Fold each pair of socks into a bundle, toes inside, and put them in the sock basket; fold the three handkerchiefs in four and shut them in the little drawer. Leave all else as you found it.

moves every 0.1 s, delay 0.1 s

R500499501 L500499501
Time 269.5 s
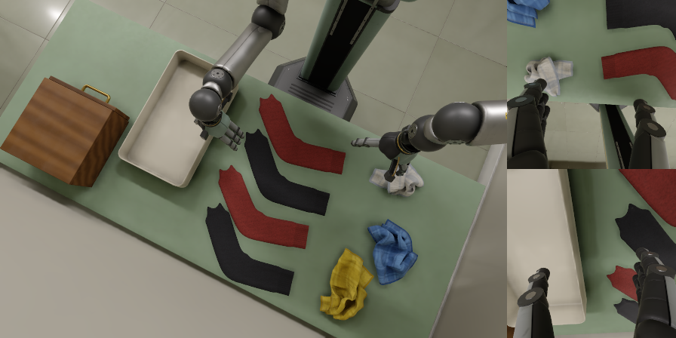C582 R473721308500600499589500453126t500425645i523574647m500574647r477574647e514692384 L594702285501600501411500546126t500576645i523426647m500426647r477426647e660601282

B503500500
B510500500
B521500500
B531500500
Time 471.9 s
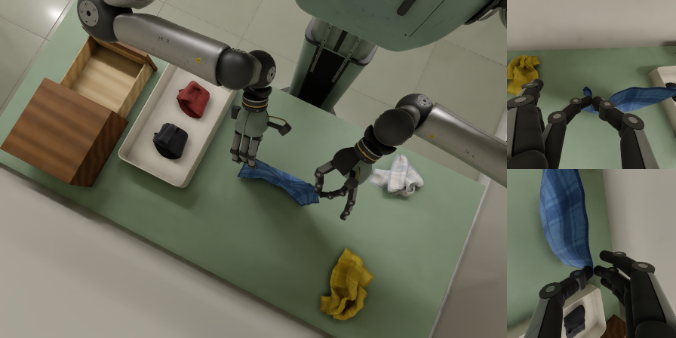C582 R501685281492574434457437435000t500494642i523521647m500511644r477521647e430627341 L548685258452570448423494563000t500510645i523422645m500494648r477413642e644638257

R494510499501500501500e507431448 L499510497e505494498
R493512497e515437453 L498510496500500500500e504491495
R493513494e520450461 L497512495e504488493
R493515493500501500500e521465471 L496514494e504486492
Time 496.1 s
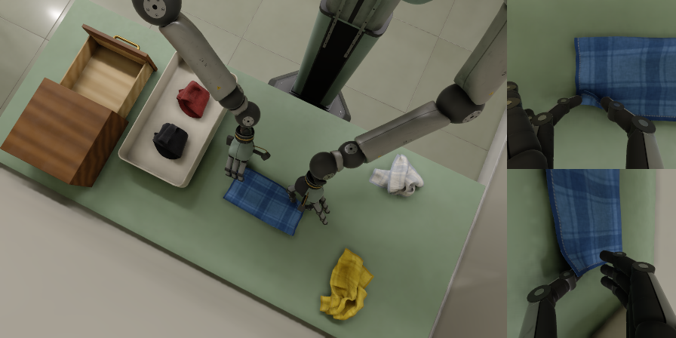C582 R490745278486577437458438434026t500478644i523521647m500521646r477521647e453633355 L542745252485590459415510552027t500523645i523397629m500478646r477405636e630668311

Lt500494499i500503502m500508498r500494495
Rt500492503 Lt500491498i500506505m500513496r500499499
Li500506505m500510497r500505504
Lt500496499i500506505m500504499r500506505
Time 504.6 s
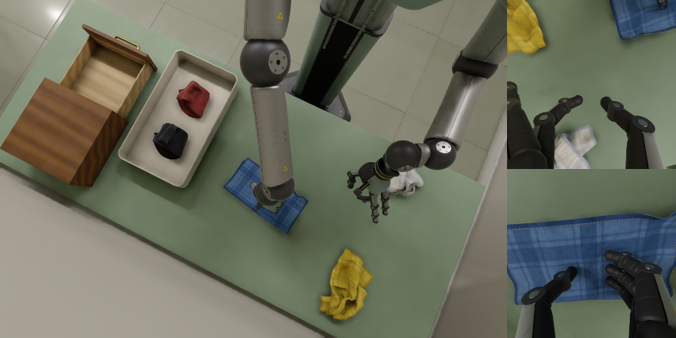C582 R513747257501600499580499440042t500469645i523528646m500529646r477528646e508631319 L584726260484594470445517582026t500523645i523397629m500479647r477398629e647674340

Rt500504500i500496500m500496500r500496500
Rt500504500i500496500m500496500r500496500
Rt500504500i500496500m500496500r500496500
Rt500504500i500496500m500496500r500496500
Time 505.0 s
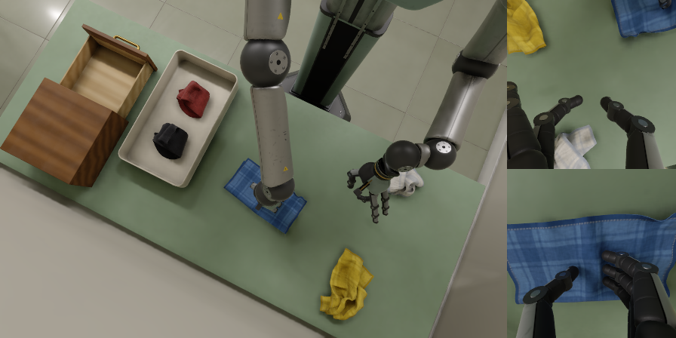C582 R513747257501600499580499440035t500472645i523524646m500524646r477523646e508631319 L584726260484594470445517582026t500523645i523397629m500479647r477398629e647674340

Rt500504500i500496500m500496500r500496500
Rt500504500i500496500m500496500r500496500
Rt500504500i500496500m500496500r500496500
Ri500496501m500496501r500496501
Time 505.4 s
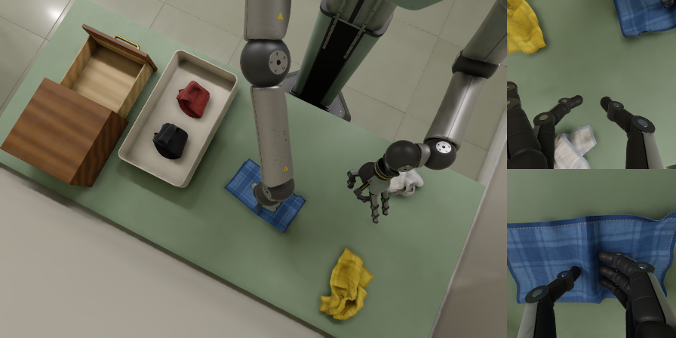C582 R513747257501600499580499440027t500475644i523519646m500519646r477519646e508631319 L584726260484594470445517582026t500523645i523397629m500479647r477398629e647674340

Rt500504501i500496501m500496501r500496501
Ri500496500m500496500r500496500
Rt500504500i500495500m500495500r500495500
Rt500505500i500495500m500495500
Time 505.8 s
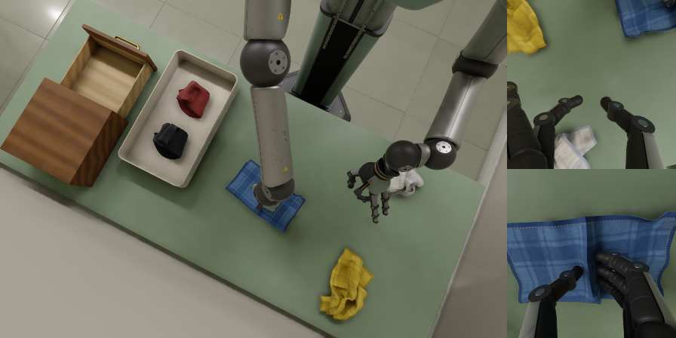C582 R513747257501600499580499440019t500478645i523514647m500515647r477514647e508631319 L584726260484594470445517582026t500523645i523397629m500479647r477398629e647674340

Rr500497500
Rt500504500
Rt500504500
Rt500504500
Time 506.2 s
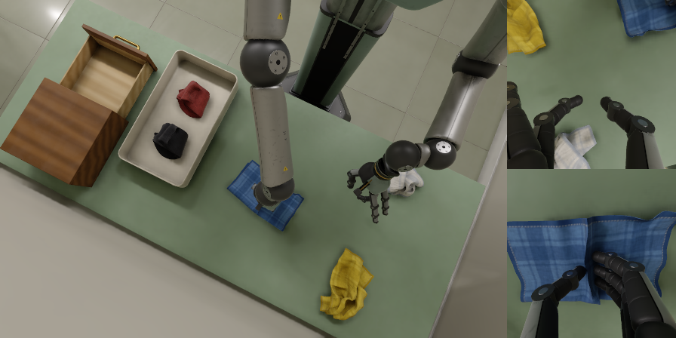C582 R513747257501600499580499440010t500483644i523510646m500510647r477510647e508631319 L584726260484594470445517582026t500523645i523397629m500479647r477398629e647674340

hold
Rt500504500
Rt500505498i500497499m500497499r500497499
Rt500514494i500492497m500492497r500491497
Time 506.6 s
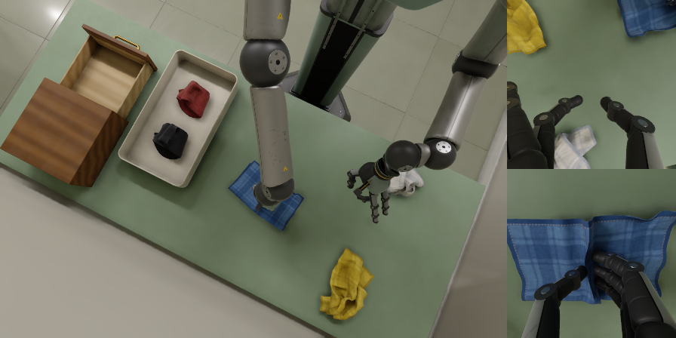C582 R513747257501600499580499440007t500486644i523509646m500510646r477510646e508631319 L584726260484594470445517582026t500523645i523397629m500479647r477398629e647674340

Rt500520490i500489495m500488495r500488495
Rt500515493i500492497r500491497 L500499501
Rt500512494i500496499m500491497r500495498
Rt500510496i500499501m500492498r500498500
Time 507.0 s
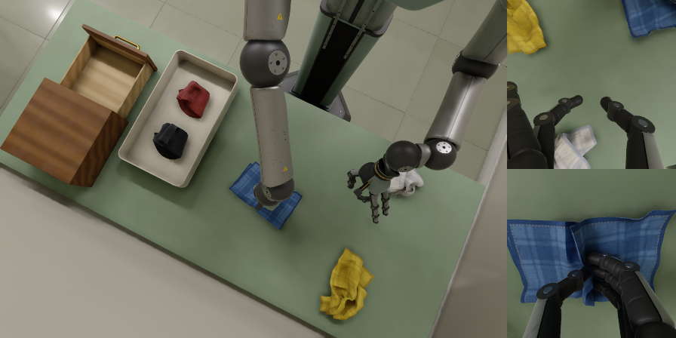C582 R514748257501600499580498440000t500491643i523501643m500509645r477502644e508631319 L584726260484594470445517582026t500523645i523397629m500479647r477398629e647674340

Rt500508497i500501501r500499500
Rt500506498m500493499r500500501
Rt500504499i500502501m500494499
Rt500502499i500503501m500495499r500501500
Rt500501500m500496500
Rt500500501i500503501m500497500r500502501
Rt500499500i500502501r500502501
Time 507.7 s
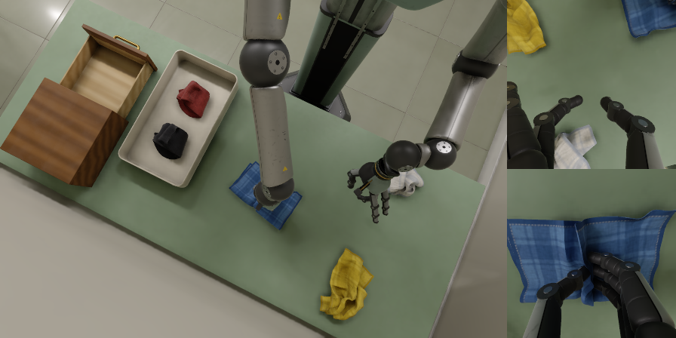C582 R514748257502600499580498440001t500490644i523504645m500508646r477504645e508631319 L584726260484594470445517582026t500523645i523397629m500479647r477398629e647674340

Rt500499500m500498500
Ri500501501
Ri500501501r500501501
Rt500499501
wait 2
Rt500512495m500491495r500502500
Rt500515493
hold
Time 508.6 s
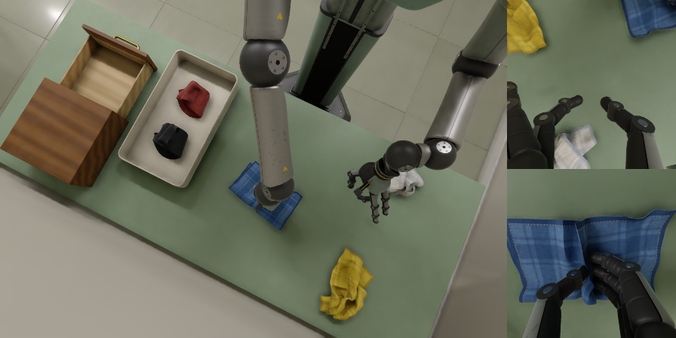C582 R513748257501600499580498440000t500489644i523505646m500507646r477505646e508631319 L584726260484594470445517582026t500523645i523397629m500479647r477398629e647674340

R499502504500499500500m500489495
Rm500489494
Ri500502501m500488494
hold
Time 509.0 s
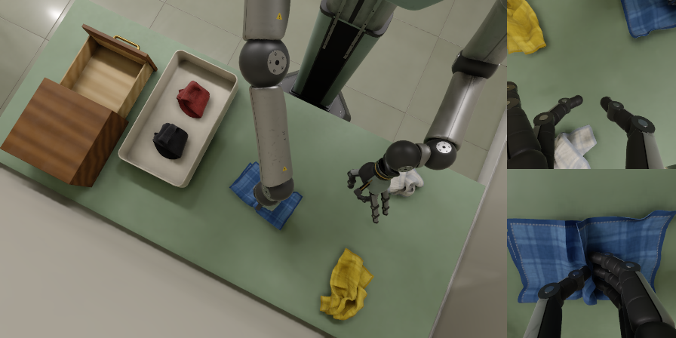C582 R513748257502600499580498441000t500492643i523505645m500509645r477506646e508631319 L584726260484594470445517582026t500523645i523397629m500479647r477398629e647674340

Rm500487494
R500501504
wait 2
R499498504
R499495504
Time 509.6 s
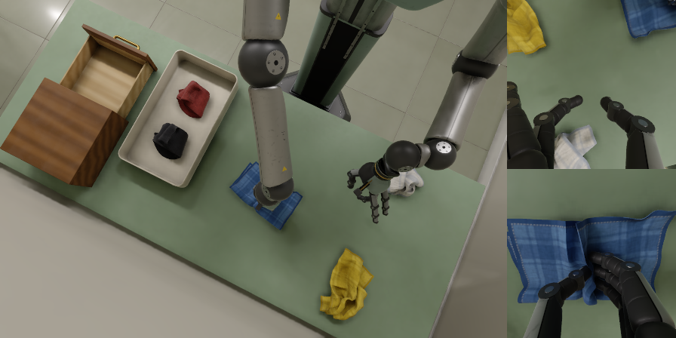C582 R513748257502600499581498441000t500492643i523505645m500509645r477506646e507631319 L584726260484594470445517582026t500523645i523397629m500479647r477398629e647674340

R499490503
R500485502
R499482502
R500482502
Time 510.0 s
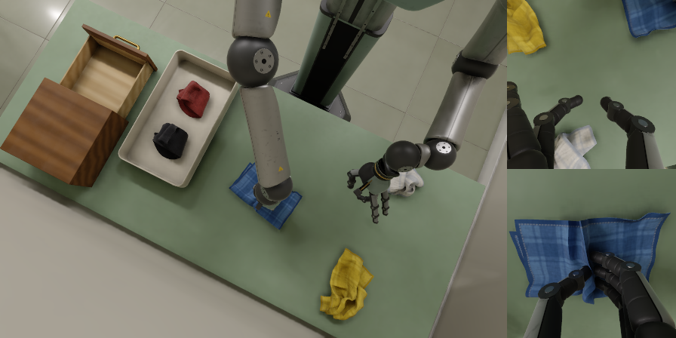C582 R513744257501600499581498441000t500492643i523506646m500509645r477507646e501627318 L584726260484594470445517582026t500523645i523397629m500479647r477398629e647674340

R500482502
R500482502
R500483502
R499483501
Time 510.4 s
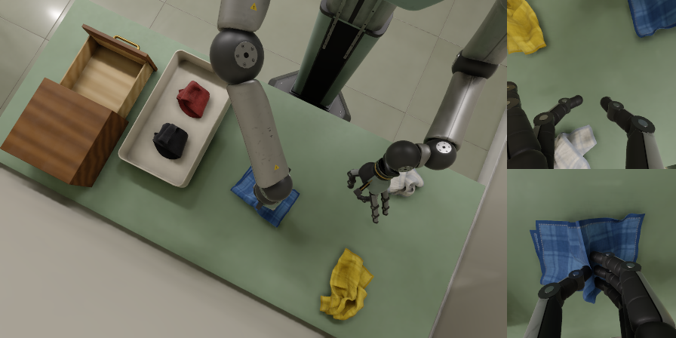C582 R514736257501600499581498441000t500492643i523506646m500509645r477507646e494621317 L584726260484594470445517582026t500523645i523397629m500479647r477398629e647674340

R500483501
R499483502
R499483502
R500483502
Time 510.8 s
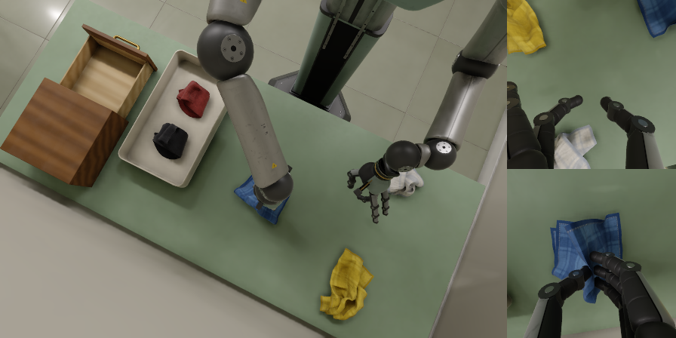C582 R513729257501600499581498441000t500492643i523507646m500509645r477507646e490616316 L584726260484594470445517582026t500523645i523397629m500479647r477398629e647674340

R500483502
R500482502
R500482503
R499483503
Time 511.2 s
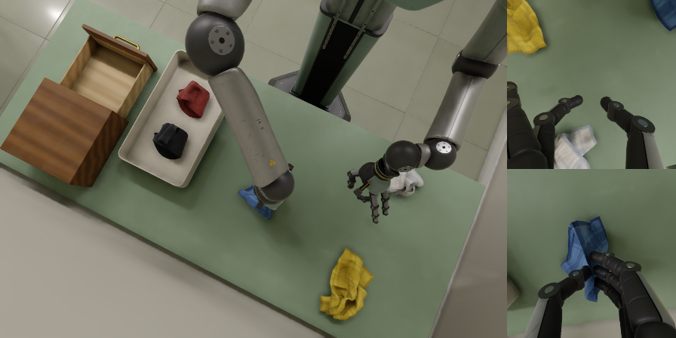C582 R514722258501600499581498441000t500492643i523507646m500509645r477507646e486611316 L584726260484594470445517582026t500523645i523397629m500479647r477398629e647674340

R499483504
R499482504
R499483504e495487500
R500483504
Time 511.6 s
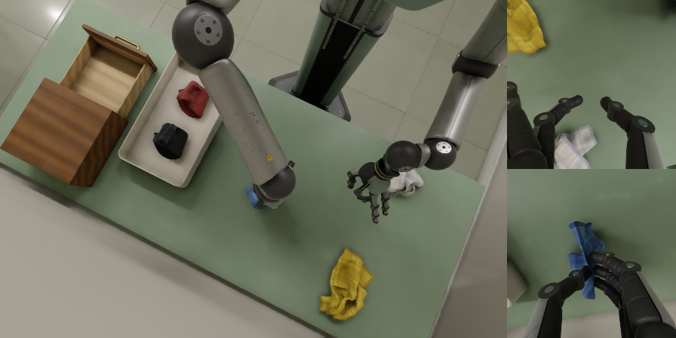C582 R513714259501600499581498441000t500492643i523507646m500509645r477507646e482607317 L584726260484594470445517582026t500523645i523397629m500479647r477398629e647674340

R500484504
R500486504
R499488503
R499491503
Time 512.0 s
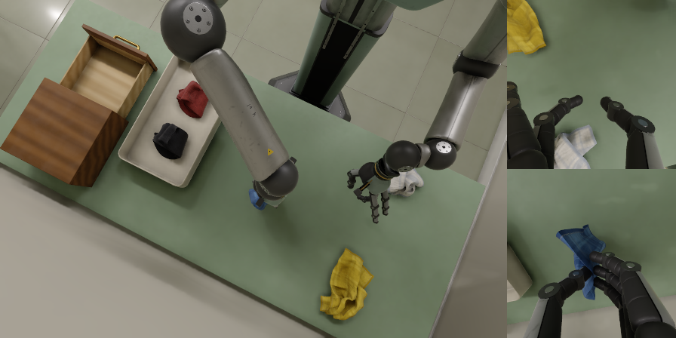C582 R513708260501600499581498441000t500492643i523507646m500509645r477507646e479602317 L584726260484594470445517582026t500523645i523397629m500479647r477398629e648674340

R500495502
hold
hold
hold
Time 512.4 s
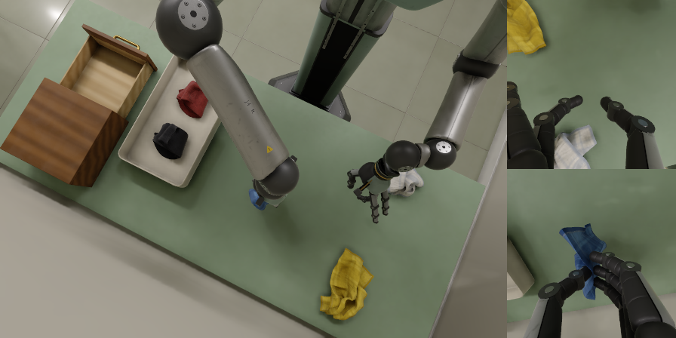C582 R513706260501600499581498441000t500492643i523507646m500509645r477507646e478600317 L584726260484594470445517582026t500523645i523397629m500479647r477398629e648674340

hold
R499499502
R499499503
hold
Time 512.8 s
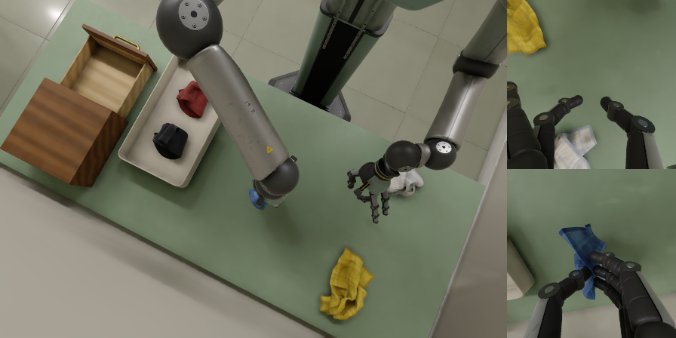C582 R513706260501600499581498441000t500492643i523507646m500509645r477507646e478600317 L584726260484594470445517582026t500523645i523397629m500479647r477398629e648674340

hold
hold
hold
hold
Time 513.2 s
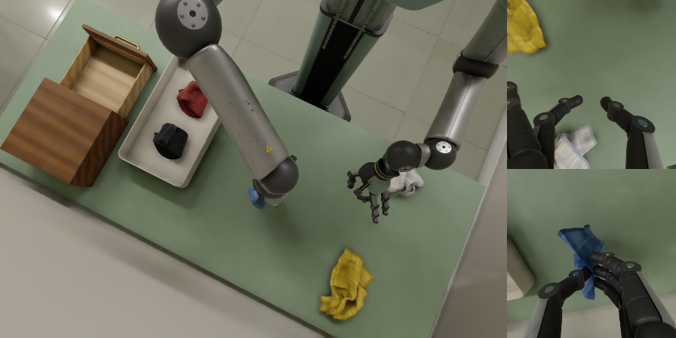C582 R513706260501600499581498441000t500492643i523507646m500509645r477507646e478600318 L584726260484594470445517582026t500523645i523397629m500479647r477398629e648674340

hold
hold
hold
hold
